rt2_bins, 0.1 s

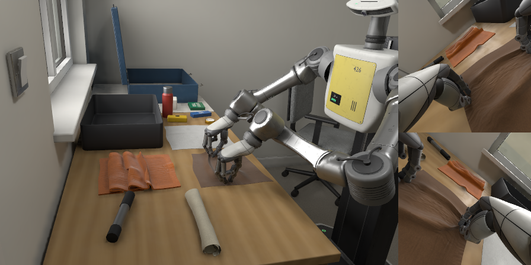R 584 -106 15, 0 1 -100, 100 2 0, 0, tips 19 49 130, 26 62 135, 6 59 133, -11 46 61. L 600 98 16, 0 -1 -100, -100 7 0, 3, tips 17 -41 134, 25 -61 136, 7 -60 135, -11 -43 71. Base. Camera 953 1004 551, -24 -90 -36, -97 24 5

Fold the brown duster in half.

0 128 128 128 128 128 128 255 128 129 127 128 128 128 128 128 128 128 128 128 128 128 128 128 128 128 255 128 127 128 128 129 128 128 129 128 128 128 128 128 128 128
